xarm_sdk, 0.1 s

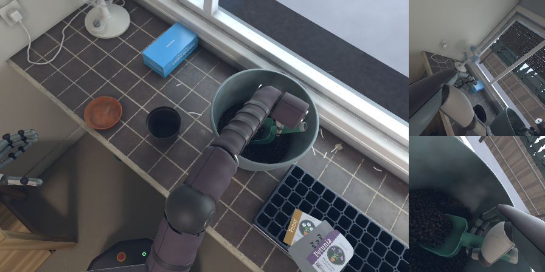R 564 -656 168, -21 -7 -98, 85 -50 -15, 22, tips 15 20 140, 24 58 141, 7 56 140, -9 36 58, -23 36 51. L 454 38 382, 26 -95 -18, -96 -28 9, 114, tips 15 24 137, 21 -109 141, 4 -109 141, -13 -110 136, -28 -111 118. Camera 213 -315 1017, 38 -8 -92, -11 -99 4
right.set_servo_cartesian([564.0, -655.9, 167.6, -171.3, 9.5, 61.0])
right.set_gripper_position(164)
right.move_thumb(15.5, 20.0, 139.7)
right.move_index(24.2, 57.7, 141.3)
right.move_middle(6.7, 56.4, 139.6)
right.move_ring(-9.3, 36.0, 57.6)
right.move_little(-23.1, 36.1, 51.5)
left.set_servo_cartesian([454.2, 38.1, 381.7, 153.8, -78.3, -48.2])
left.set_gripper_position(850)
left.move_thumb(15.0, 24.4, 137.4)
left.move_index(21.1, -109.3, 140.6)
left.move_middle(4.0, -109.3, 140.5)
left.move_ring(-12.6, -110.0, 135.9)
left.move_little(-28.0, -111.1, 118.1)

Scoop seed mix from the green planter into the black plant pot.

right.set_servo_cartesian([569.0, -643.7, 156.9, -170.3, 2.8, 61.1])
right.set_gripper_position(55)
right.move_thumb(19.2, 59.7, 125.1)
right.move_index(19.7, 34.9, 131.0)
right.move_middle(5.4, 37.8, 130.2)
right.move_ring(-9.2, 35.2, 58.2)
right.move_little(-23.1, 36.1, 51.6)
left.set_servo_cartesian([454.2, 38.2, 381.7, 154.0, -78.3, -48.3])
